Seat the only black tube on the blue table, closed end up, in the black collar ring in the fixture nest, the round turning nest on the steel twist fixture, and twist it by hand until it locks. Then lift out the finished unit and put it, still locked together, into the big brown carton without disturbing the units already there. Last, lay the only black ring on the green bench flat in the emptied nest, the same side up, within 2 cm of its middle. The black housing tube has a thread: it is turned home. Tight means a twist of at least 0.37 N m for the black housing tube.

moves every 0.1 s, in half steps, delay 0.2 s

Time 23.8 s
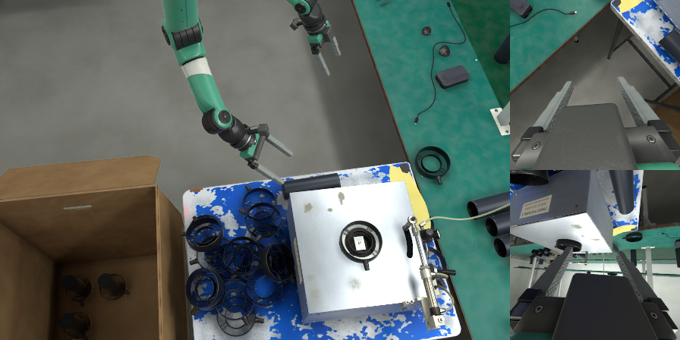C564 R525808403574564481524500597080e454732455 L560821505544588480459500409080e484732537

B486481566
B487483561
B489485555
B490487549
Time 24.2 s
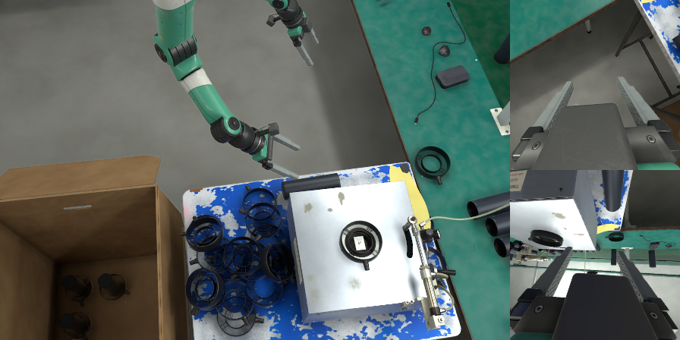C564 R532808407576564497504500600080e452732444 L545821515547588490479500402080e465732531

B491488543
B492490536
B493492529
B495494521
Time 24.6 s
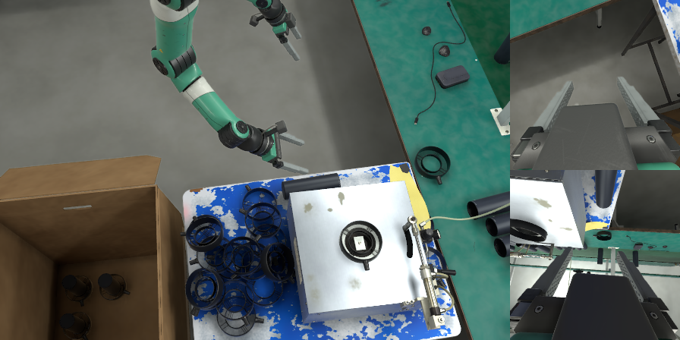C564 R536808411576564508489500599080e452732437 L534821520548588497493500400080e454732525

B497497513
B499499506
hold
hold
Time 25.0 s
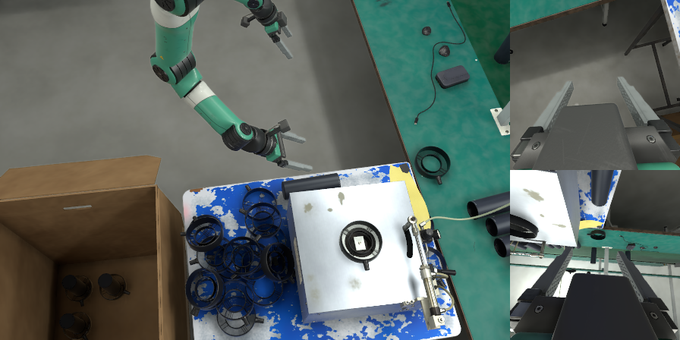C564 R538808413576564512484500599080e452732435 L530821521548588499499500400080e450732522

hold
R500506500 L500506500
R500516500e500516500 L500516500e500516500
R500528500e500530500 L500528500e500530500
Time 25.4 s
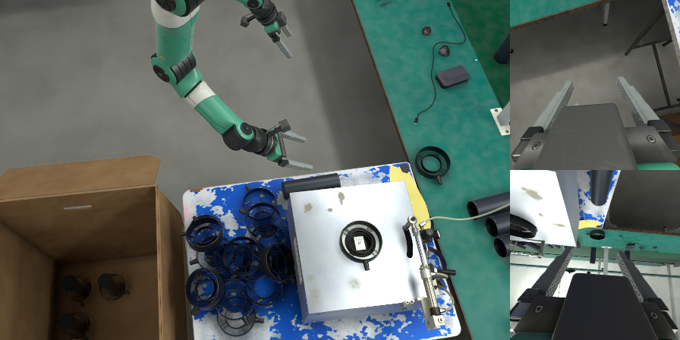C564 R538808413576564512484500599080e452732435 L530821522548588500499500400080e450732522

R500542500e498544501 L500542500e498544501
R500554500e502550499 L500554500e502550499
R500564500e505554497 L500562500e507554500
R500560500e503554498 L500560500e504554500
